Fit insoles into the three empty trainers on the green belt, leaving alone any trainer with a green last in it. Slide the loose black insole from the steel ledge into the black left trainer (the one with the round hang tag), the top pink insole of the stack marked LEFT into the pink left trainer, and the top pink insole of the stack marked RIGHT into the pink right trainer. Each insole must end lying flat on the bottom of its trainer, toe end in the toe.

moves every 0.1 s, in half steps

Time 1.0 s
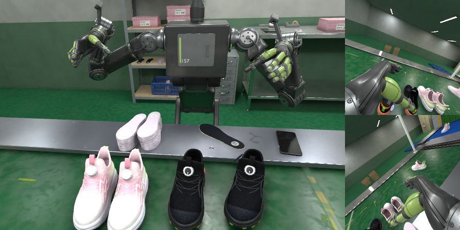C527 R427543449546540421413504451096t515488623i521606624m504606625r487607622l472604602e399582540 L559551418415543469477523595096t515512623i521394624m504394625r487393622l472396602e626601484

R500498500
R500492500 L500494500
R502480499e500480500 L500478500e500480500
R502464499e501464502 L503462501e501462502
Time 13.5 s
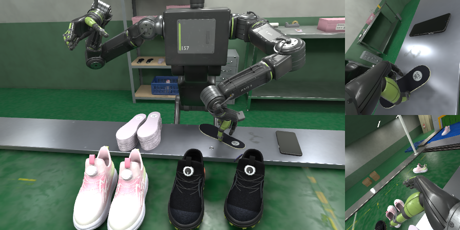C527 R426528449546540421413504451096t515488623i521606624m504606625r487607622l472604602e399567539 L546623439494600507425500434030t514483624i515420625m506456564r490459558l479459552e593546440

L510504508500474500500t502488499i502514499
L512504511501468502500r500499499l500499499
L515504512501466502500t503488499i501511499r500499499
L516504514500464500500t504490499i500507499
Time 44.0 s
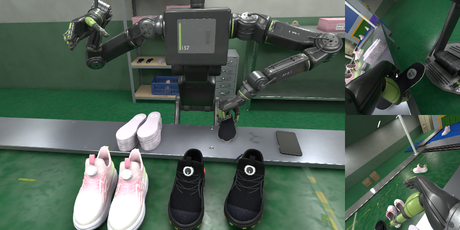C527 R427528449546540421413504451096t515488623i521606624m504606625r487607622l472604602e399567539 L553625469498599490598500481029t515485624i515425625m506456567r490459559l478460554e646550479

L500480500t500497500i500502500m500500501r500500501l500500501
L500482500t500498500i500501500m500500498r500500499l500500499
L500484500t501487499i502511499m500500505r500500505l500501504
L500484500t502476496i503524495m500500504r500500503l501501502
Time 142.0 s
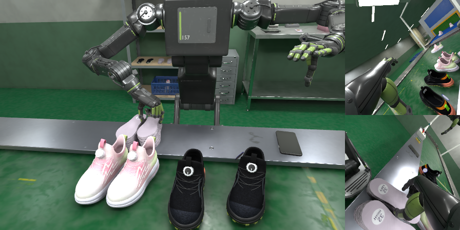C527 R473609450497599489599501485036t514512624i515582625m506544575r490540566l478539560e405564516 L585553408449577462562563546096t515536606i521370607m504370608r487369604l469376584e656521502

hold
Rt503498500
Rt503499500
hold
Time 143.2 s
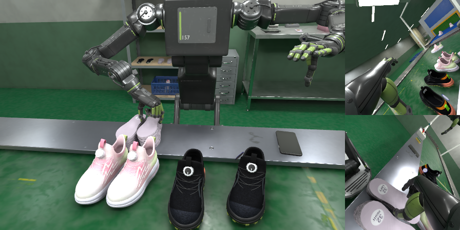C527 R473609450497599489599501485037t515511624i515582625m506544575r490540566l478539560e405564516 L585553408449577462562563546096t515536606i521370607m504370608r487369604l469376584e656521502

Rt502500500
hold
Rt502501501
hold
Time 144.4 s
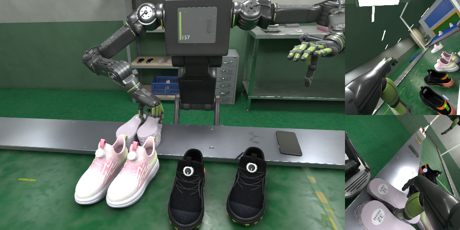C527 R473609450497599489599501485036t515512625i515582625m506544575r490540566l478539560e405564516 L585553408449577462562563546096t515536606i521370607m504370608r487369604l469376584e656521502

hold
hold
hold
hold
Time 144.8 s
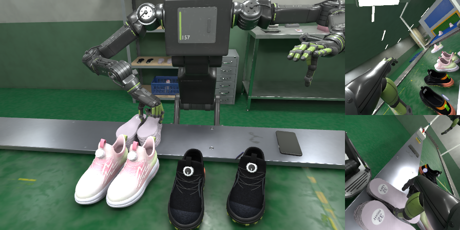C527 R473609450497599489599501485036t515512625i515582625m506544575r490540566l478539560e405564516 L585553408449577462562563546096t515536606i521370607m504370608r487369604l469376584e656521502

hold
hold
Rt502499499
hold
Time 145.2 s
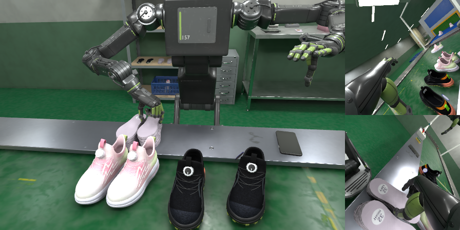C527 R473609450497599489599501485036t515512624i515582625m506544575r490540566l478539560e405564516 L585553408449577462562563546096t515536606i521370607m504370608r487369604l469376584e656521502

hold
Rt501498500
Rt501498501
hold
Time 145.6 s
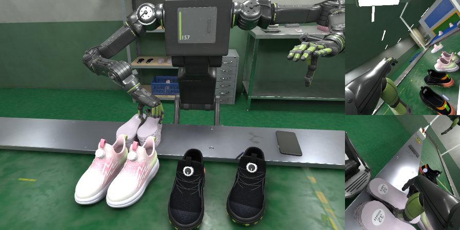C527 R473609450497599490599501485036t515511624i515582625m506544575r490540566l478539560e405564516 L585553408449577462562563546096t515536606i521370607m504370608r487369604l469376584e656521502

hold
hold
Rt501499501
hold
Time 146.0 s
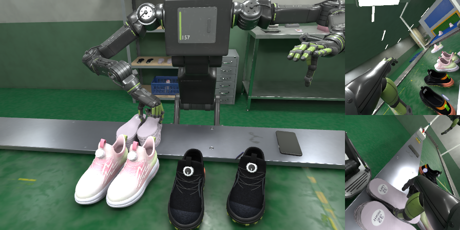C527 R473609450497599490599501485037t515511624i515582625m506544575r490540566l478539560e405564516 L585553408449577462562563546096t515536606i521370607m504370608r487369604l469376584e656521502

hold
hold
hold
hold
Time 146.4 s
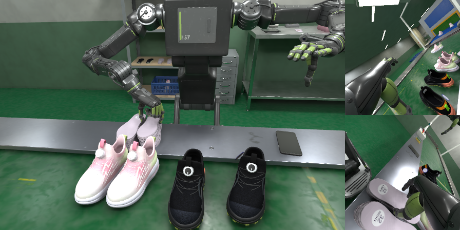C527 R473609450497599490599501485036t515511625i515582625m506544575r490540566l478539560e405564516 L585553408449577462562563546096t515536606i521370607m504370608r487369604l469376584e656521502

hold
Rt501498500
hold
hold
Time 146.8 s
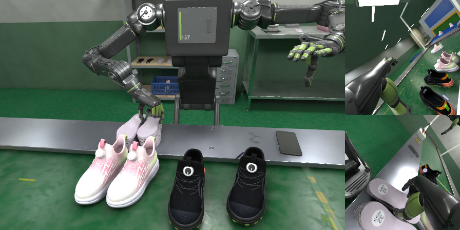C527 R473609450497599489599501485036t515511624i515582625m506544575r490540566l478539560e405564516 L585553408449577462562563546096t515536606i521370607m504370608r487369604l469376584e656521502

R499496506
R499484513502500496500
R502484537511500495500
R507490564523502495500t500501500
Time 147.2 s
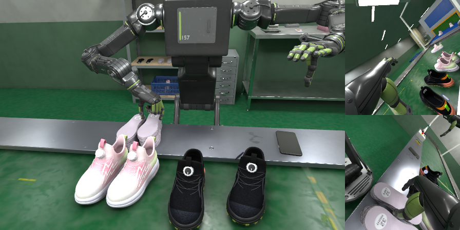C527 R474607456499600496599500485038t516510625i515582625m506544575r490540566l478539560e404563517 L585554408449577462562563546096t515536606i521370607m504370608r487369604l469376584e656521502

R509496577529500494500
R509498575527500495500
R505504549518500498500
R502510522
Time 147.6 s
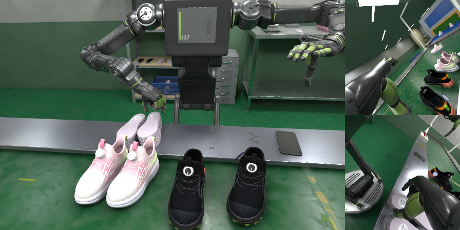C527 R475607469502599512599500484037t516511625i515582625m506544575r490540566l478539560e402561521 L585553408449577462562563546096t515536606i521370607m504370608r487369604l469376584e656521502

R500512507
R499510503
R498508501
R498506501
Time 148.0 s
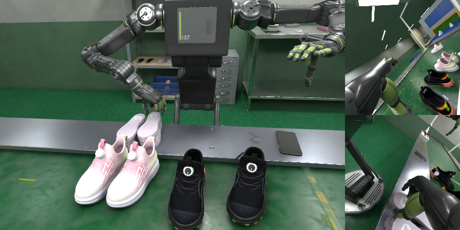C527 R475610470502599512599500484037t515511625i515582625m506544575r490540566l478539560e402561522 L585553408449577462562563546096t515536606i521370607m504370608r487369604l469376584e656521502

R501504502
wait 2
R498498501
Rt500505500i500495500
Rt500511500
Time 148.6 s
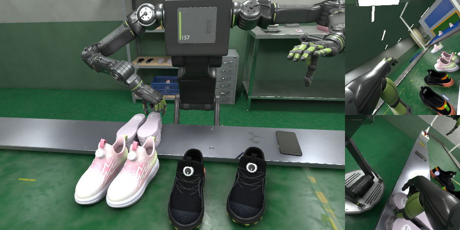C527 R476610470502599512599500484036t516511625i515581625m506544575r490540566l478539560e402562522 L585553408449577462562563546096t515536606i521370607m504370608r487369604l469376584e656521502

Ri500495500
Rt500504500i500495500
Rt500498500i499500500
Rt500501499i500498500m500500498r500500499l501500499
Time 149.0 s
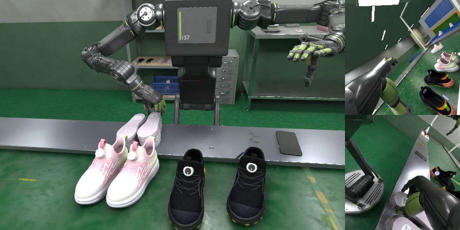C527 R476610470502599512599500484027t515518625i515577625m506544575r490540566l478539560e402562522 L585553408449577462562563546096t515536606i521370607m504370608r487369604l469376584e656521502

Rm500500497r500500498l501500498
Rt500503500i501497500r500500497l500500497
Ri500497500m500500498
hold
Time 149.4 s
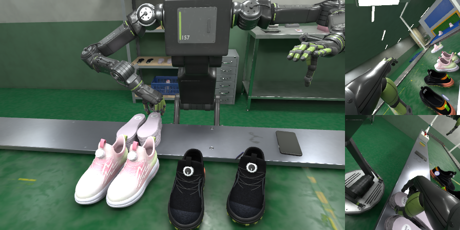C527 R476610470502599512599500484027t516518625i515576625m506544572r490540563l478539557e402562522 L585553408449577462562563546096t515536606i521370607m504370608r487369604l469376584e656521502

Rt500503500i500497500m500500499
Rt500504499m500500499r500501499
hold
Ri500496499
R499494503
R499488506
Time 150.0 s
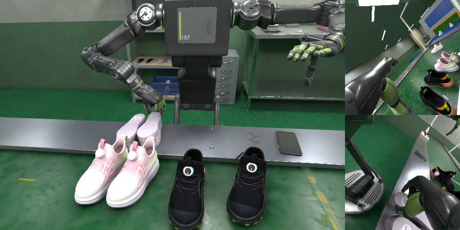C527 R476609470502599512599500484026t515519624i515575625m506544570r490541562l478539557e402561522 L585554408449577462562563546096t515536606i521370607m504370608r487369604l469376584e656521502

R501486513
R504488521i500498500
R503490524
R502490522
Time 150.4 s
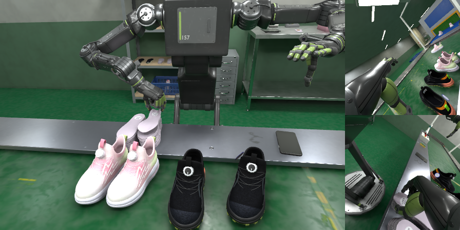C527 R476607474502599512599500485023t516521624i515574625m506544570r490541562l478539557e401559524 L585553408449577462562563546096t515536606i521370607m504370608r487369604l469376584e656521502

R501494516i500498500
hold
hold
R500498500t500502500
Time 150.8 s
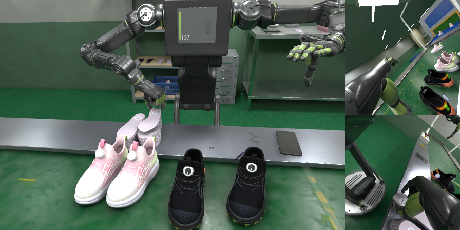C527 R476607475502599512599500484023t516521624i515574625m506544570r490541562l478539557e400558525 L585553408449577462562563546096t515536606i521370607m504370608r487369604l469376584e656521502

R500498504
R503500519
R504502536t500502500
R504502545i501498500
